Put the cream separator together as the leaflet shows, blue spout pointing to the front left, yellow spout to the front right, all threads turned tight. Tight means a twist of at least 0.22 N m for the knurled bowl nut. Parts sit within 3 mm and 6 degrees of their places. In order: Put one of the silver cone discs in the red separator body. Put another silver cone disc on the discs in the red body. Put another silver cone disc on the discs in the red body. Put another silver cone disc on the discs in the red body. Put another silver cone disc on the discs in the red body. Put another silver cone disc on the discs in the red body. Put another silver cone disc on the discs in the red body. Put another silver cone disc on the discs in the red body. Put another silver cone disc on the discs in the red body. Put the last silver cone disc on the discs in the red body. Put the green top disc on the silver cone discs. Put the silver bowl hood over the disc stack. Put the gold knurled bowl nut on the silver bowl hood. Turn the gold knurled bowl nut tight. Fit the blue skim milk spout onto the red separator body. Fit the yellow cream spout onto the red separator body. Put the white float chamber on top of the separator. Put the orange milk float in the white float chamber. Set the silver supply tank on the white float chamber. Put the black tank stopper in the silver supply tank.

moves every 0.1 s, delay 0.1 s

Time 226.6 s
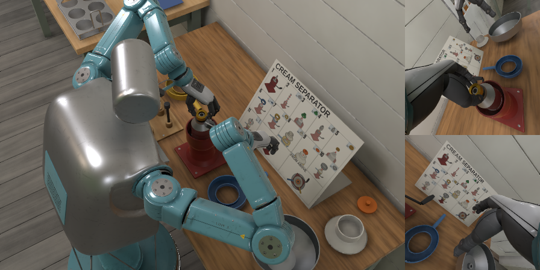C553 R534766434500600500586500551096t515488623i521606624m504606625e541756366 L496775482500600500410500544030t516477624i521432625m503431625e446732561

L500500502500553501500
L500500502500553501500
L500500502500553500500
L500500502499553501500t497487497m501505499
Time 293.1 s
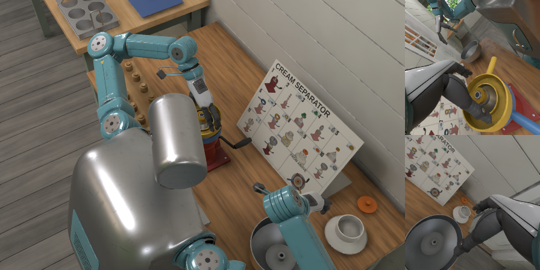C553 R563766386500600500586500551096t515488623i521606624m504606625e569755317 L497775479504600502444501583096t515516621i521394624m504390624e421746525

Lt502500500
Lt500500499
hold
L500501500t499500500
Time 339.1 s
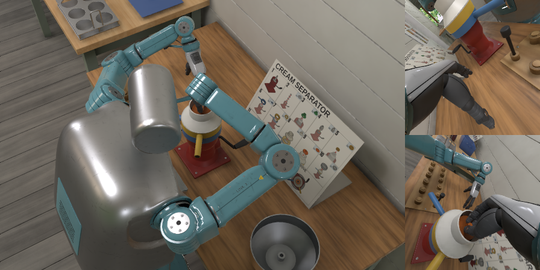C553 R496766483503600502502498600008t515533624i521556625m504557626e547745414 L491808545501600500451500587096t517523619i522393624m504390625e421786547

Rt500498500i500503500
hold
Rt500500499i500502500m500503500
R500494500t500501500m500502499
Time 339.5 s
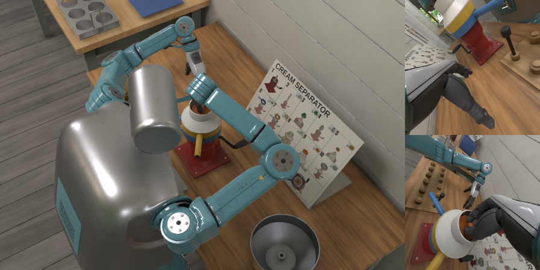C553 R496766483503600502502498600013t515532624i521559625m504560626e547745414 L491808545501600500451500587096t517523619i522393624m504390625e421786547

R501482499i500501500
R506476493i500501500
R514478483e507487483
R523488471e516489466
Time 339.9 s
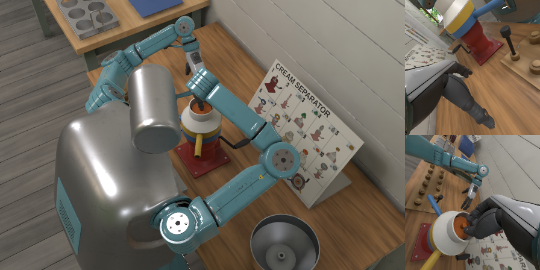C553 R498758479503600502502498600013t515533624i521561625m504561625e548740411 L491808545501600500451500587096t517523619i522393624m504390625e421786547

R530499462e522500455
R534507457499500501500e523511450
R535510456498500502500
R535510456
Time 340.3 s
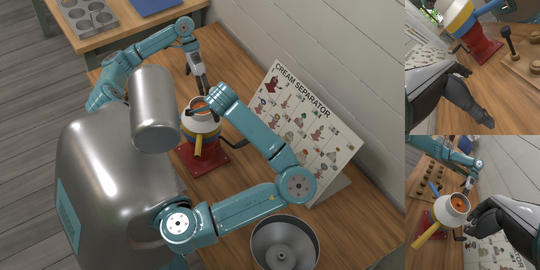C553 R514760460502600502502498600013t515533624i521561625m504561625e557744391 L491808545501600500451500587096t517523619i522393624m504390625e421786547

R535510456499500501500
R535510456498500501500
R534509458
R529508464499500501500
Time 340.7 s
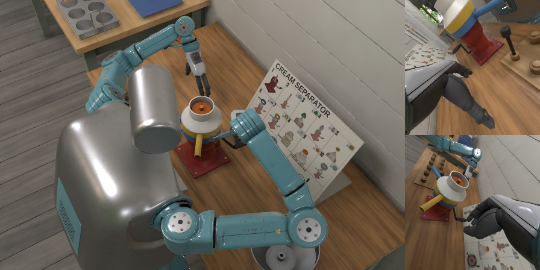C553 R526764444501600501502499600013t515533624i521561625m504561625e560753368 L491808545501600500451500587096t517523619i522393624m504390625e421786547

R521506473499500501500
R513504483
hold
hold
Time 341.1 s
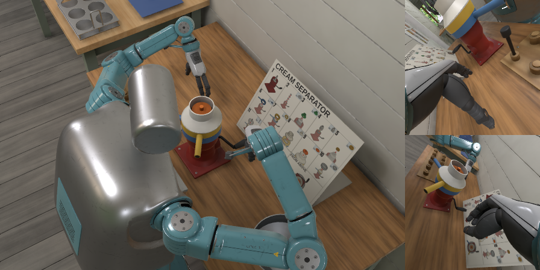C553 R532765436500600500502500600013t515533624i521561625m504561625e559757357 L491808545501600500451500587096t517523619i522393624m504390625e421786547

hold
hold
hold
R500497500 L500497500
R500493499e498494500 L500493500e501495498
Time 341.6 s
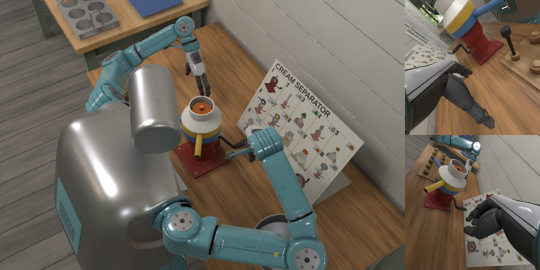C553 R532765436500600500502500600013t515533624i521561625m504561625e559756357 L491807545500600500451500587096t517523619i522393624m504390625e421786547

R499488499e496490499 L499488500e501489496
R499483499e494486499 L499483499e501484495
R499480500e493483499 L499480499e501481495
R500477500500500499500e493480500 L500476500e502478495
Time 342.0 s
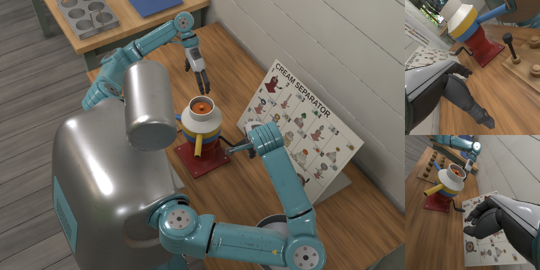C553 R532758436500600500502500600013t515533624i521561625m504561625e557751357 L491801545501600500451500587096t517523619i522393624m504390625e422780545

R500473500e493477501 L500472500501500499500e503476496
R500472500e493477501 L500472500e503477496
R500476500e493479499 L500476500500500500500e502477496
R500479500e493480498 L500479500e502477496
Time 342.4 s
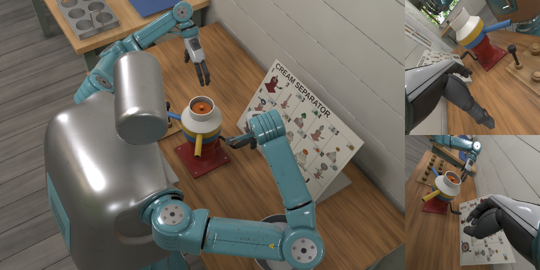C553 R532746436501600500502500600013t515533624i521561625m504561625e554741357 L491788545501600500451500587096t517523619i522393624m504390625e423770543

R499479500e493480498 L500479500e502478495
R500478500e493480498 L500478500e502478495
R500478500e494479498 L500478500e501477496
R500479500e494481499 L500479500e501478496
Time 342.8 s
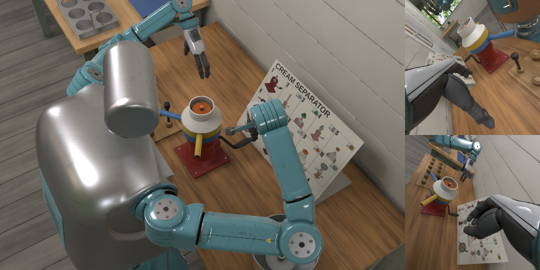C553 R532738436501600500502500600013t515533624i521561625m504561625e551732357 L491780545501600500451500587096t517523619i522393624m504390625e423760542

R500480500e494481499 L500480500e501478496
R500480500e494481498 L500481500e501478495
R500479500e494480498 L500480500e501477495
R501478500e494479499 L500478500e501476496
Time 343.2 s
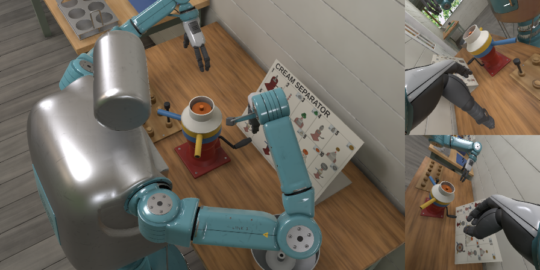C553 R532729436501600500501500600013t515533624i521561625m504561625e549724356 L491771545501600500451500587096t517523619i522393624m504390625e424751540

R500479500e494480499 L500478500e501477496
R500479501e495480499 L501479500e502477496
R500478501e495479499 L501479500e502477496
R500479500e495480499 L500478500e502477496
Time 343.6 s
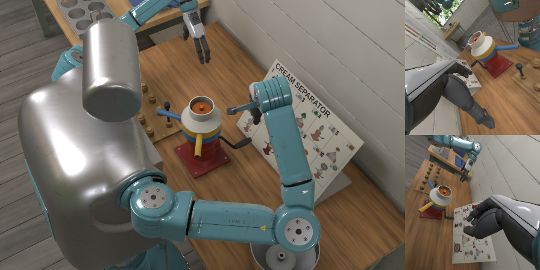C553 R532719436501600500501500600013t515533624i521561625m504561625e547715356 L491761545501600500451500587096t517523619i522393624m504390625e425741538

R500479500e495480499 L500479500e501477496
R501479500e495480499 L500480500e501477496
R501479500e495480499 L500480500e502477496
R501479500e495480500 L500478500e502476496
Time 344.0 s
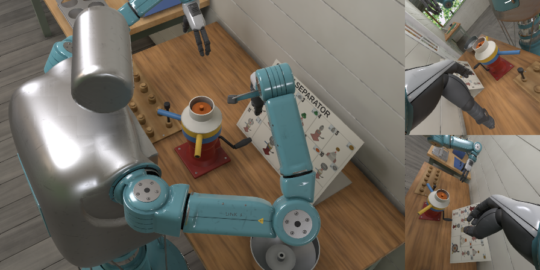C553 R532710436501600500501500600013t515533624i521561625m504561625e544706356 L491752545501600500451500587096t517523619i522393624m504390625e425731536

R500477500500500501500e496479500 L500477500e502475496
R500477501e496478501 L500477500e503475496
R500479501e496480500 L501479500e503476496
R501483500e496483499 L501483500e502478496
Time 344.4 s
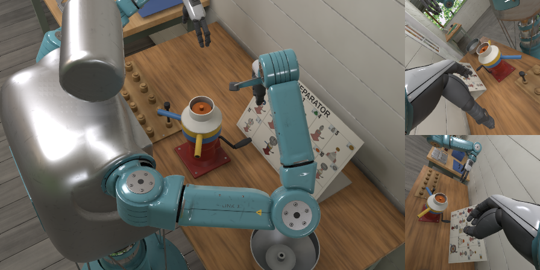C553 R532701436500600500501500600013t515533624i521561625m504561625e543697356 L491744545501600500451500587096t517523619i522393624m504390625e426721534

R501488500e497487499 L500488500e501483496
R500493500 L500493500500500501500
R500497500
hold
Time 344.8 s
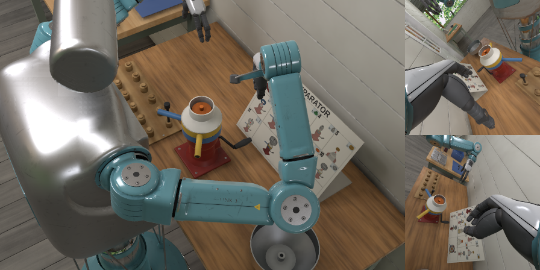C553 R532698436500600500501500600013t515533624i521561625m504561625e542694356 L491741545500600500451500587096t517523619i522393624m504390625e427716533

hold
hold
hold
B500499500
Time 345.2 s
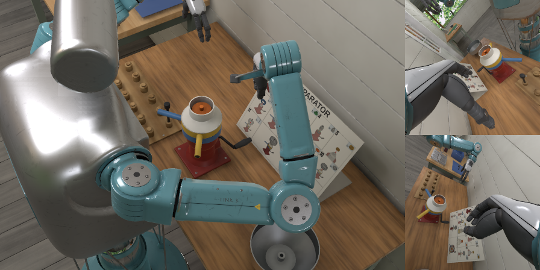C553 R532698436500600500501500600013t515533624i521561625m504561625e542694356 L491741545500600500451500587096t517523619i522393624m504390625e427716533

B500491500
L500499500 B500477500
B500462500
B501452499
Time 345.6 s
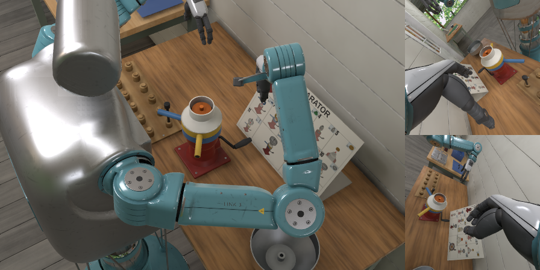C553 R536698429500600500501500600013t515533624i521561625m504561625e546694349 L495741538500600500451500587096t517523619i522393624m504390625e431716526

B501450499
B500456500
B500469500
B500486500
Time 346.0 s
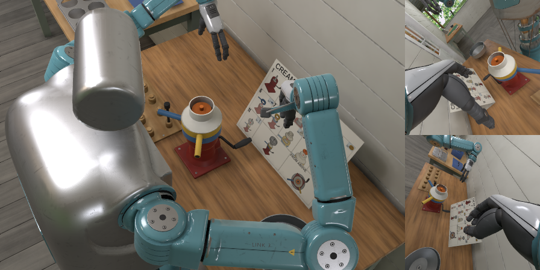C553 R547698411500600500502500600013t515533624i521561625m504561625e556694332 L506740520500600501451499587096t517523619i522393624m504390625e441716509

hold
hold
hold
hold
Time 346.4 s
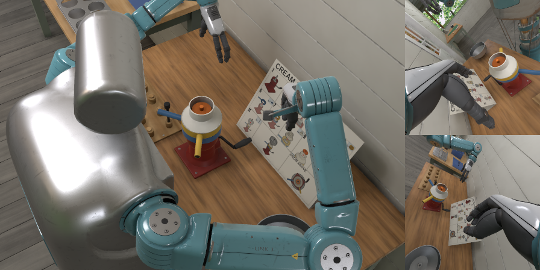C553 R547698412500600500501500600013t515533624i521561625m504561625e556694332 L506741521500600500451500587096t517523619i522393624m504390625e441716509

hold
R500500501
hold
hold
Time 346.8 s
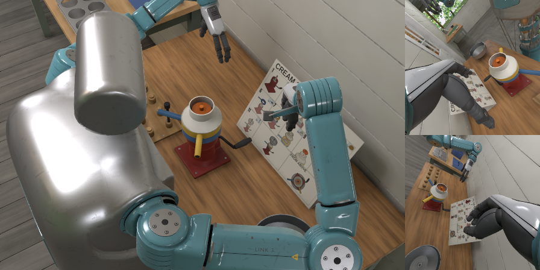C553 R547698412500600500502500600013t515533624i521561625m504561625e556694332 L506740521500600500451500587096t517523619i522393624m504390625e442716509

hold
R503510495500498500500t500494500i500506500m500505500 L503504490500499500500t498487505i499506502m500509500e495503500
R505522491500495500500t500491500i500509500m500508500 L506509478t498481506i499512502m500514500e491507500
R509535485500492500500 L509515465500498500500t499482504i499512501m500513500
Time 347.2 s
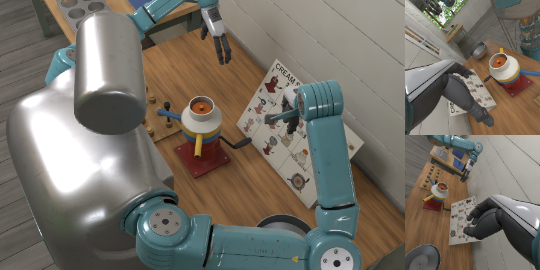C553 R548702410500600500498500600023t515528624i521566625m504566625e556697329 L507742516500600500450500587096t515512623i521400626m504399625e440718509

R512543480500491500500t500496500 L512517457500497500500i500510499m500511500
R513547478501490500500 L513519452499497500500t500497500i500509499m500512500
R512548478501489500500 L514520451499497499500t500495500i500511500m500512500
R512549479500489500500 L514521451499497499500t500490500i500513500m500512500
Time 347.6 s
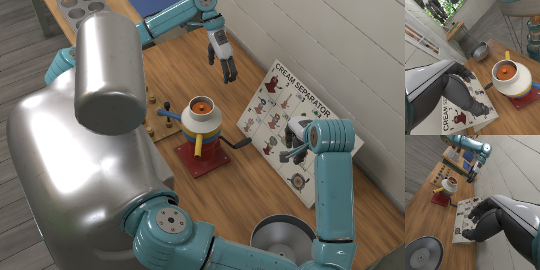C553 R553721401500600501484499599030t515524624i522570625m504569625e551708316 L513750497500600500446500584072t515501624i521414625m504414625e438726505

R513549479500489500500 L513520451499497500500t500488500i500512500m500512500
R513549478500489500500 L513520451499497500500t500489500i500512500m500512500
R512549478500489500500 L513521451500497500500t500489500i500505500m500505500
R513548478500489500500 L513521452500497499500t500489500i500505500m500505500
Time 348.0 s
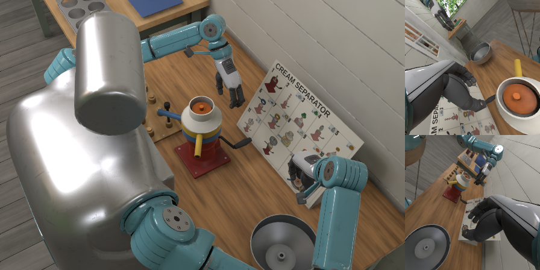C553 R559745391499600501466499594030t515524624i522570625m504569625e545715306 L519760474500600500442500582042t515485625i521428625m504428625e441735499

R513548479500489500500 L513522452499497499500t500489500
R513549479500489500500 L513525453499497499500t500498499i500504499m500503499
R512549478500489500500 L513526454499497500500t501488497i500510498m500506498
R512549478500489499500 L513526454500497500500t500497500i500499500m499500500
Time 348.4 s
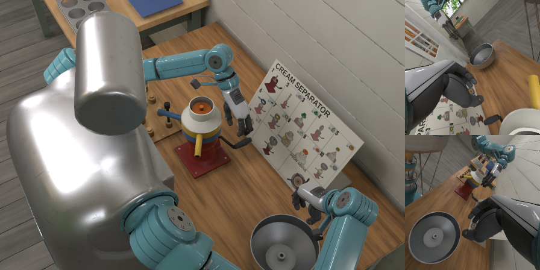C553 R564763383499600502453498588030t515524624i522570625m504569625e541720303 L524769456500600499439501579029t516477624i521434624m504432624e445742490

R513549478500489499500 L513526453500497499500t500492499i500502500m500502500
R513549479500489500500 L512526453500497499500t499503501i500495501m500497501
R512548479500489500500e499511511 L513526454
R512547480500489499500e500510513 L513526454499497500500
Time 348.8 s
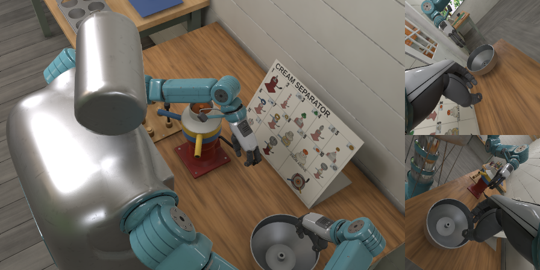C553 R569784374498600502440497580030t515524624i522570625m504569625e539726306 L529780436500600500436501577028t515474624i521432625m504431625e450748479

R512543480499490499500 L513526454499497499500
R508534485499492500500 L512526454500497499500
R506523490500495499500 L512526454500497499500
R503512495500497499500 L512525455500497499500
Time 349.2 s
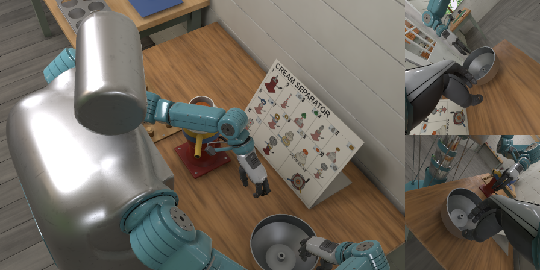C553 R573799367498600502431498572030t515524624i522570625m504569625e539730312 L535793414501600499432501573030t515476624i521431625m504430625e455752465

L511523459500497499500
R500500500 L509518468e511500478
L506513478500499500500e510497490
L503506489e506497497
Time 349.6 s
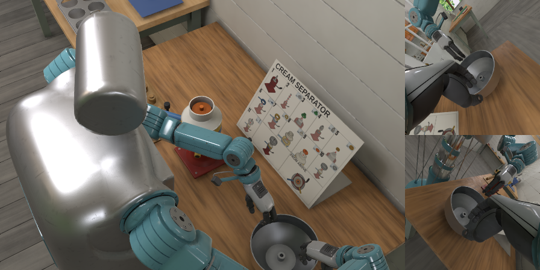C553 R573800367499600502430498571030t515524624i522570625m504569625e539730313 L538799403501600499431501572030t515476624i521431625m504430625e460753455

Le502499500
L500500500
hold
R501501500 L501502501
